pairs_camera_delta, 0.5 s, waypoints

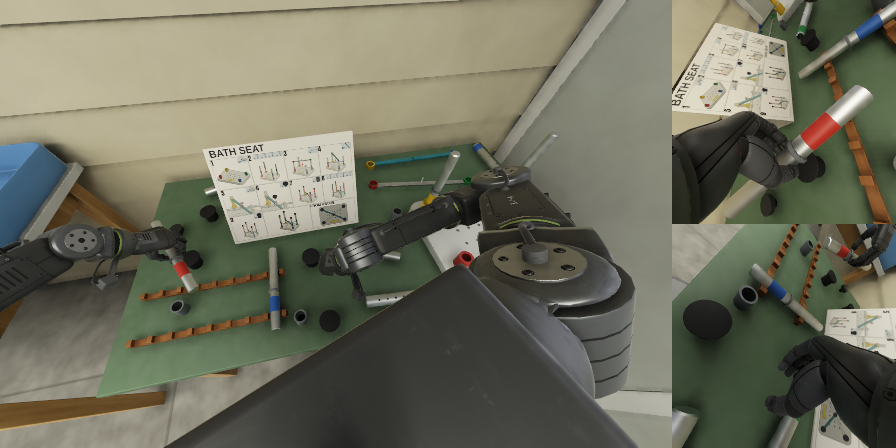R 10 129 596, 32 39 86, -94 1 35, 36, tips 13 15 104, 17 64 105, 4 63 105, -11 64 102, -23 66 92. L -429 81 592, -18 48 86, -75 50 -43, 19, tips 12 -24 104, 17 -55 105, 3 -55 105, -11 -56 102, -23 -51 91. Base. Camera 651, 0 -57 -82

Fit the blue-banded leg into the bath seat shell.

R: position x=-145 y=+24 z=-17 rotation rx=-10.5 ry=-20.5 rz=-5.8 grip=+1 thumb thumb_x=+0 thumb_y=+0 thumb_z=+0 index index_x=+0 index_y=+0 index_z=+0 middle middle_x=+0 middle_y=+0 middle_z=+0 ring ring_x=+0 ring_y=-1 ring_z=+0 little little_x=+0 little_y=+0 little_z=+0 | L: position x=+0 y=+0 z=+0 grip=-15 thumb thumb_x=+1 thumb_y=-28 thumb_z=-12 index index_x=-1 index_y=+15 index_z=-5 middle middle_x=+1 middle_y=+9 middle_z=-4 ring ring_x=+0 ring_y=+4 ring_z=-1 little little_x=+0 little_y=+1 little_z=+0 | base forward=+0 left=+0 turn_left=+0.0
